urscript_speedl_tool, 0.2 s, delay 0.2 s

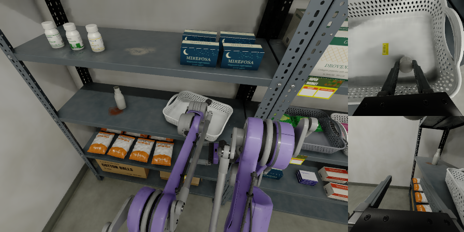R 55 638 416, -97 13 19, 19 0 98, 80. L 156 679 603, 25 88 42, 86 0 -51, 35. Camera 712, 0 71 71, 100 0 0

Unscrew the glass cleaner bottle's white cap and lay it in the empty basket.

speedl(in_tool([0.000, 0.000, 0.000, 0.00, 0.00, 0.00]), a=5) # right
rq_move(0) # right
speedl(in_tool([0.000, 0.000, 0.000, -0.02, -0.03, -0.01]), a=5) # left
rq_move(88) # left
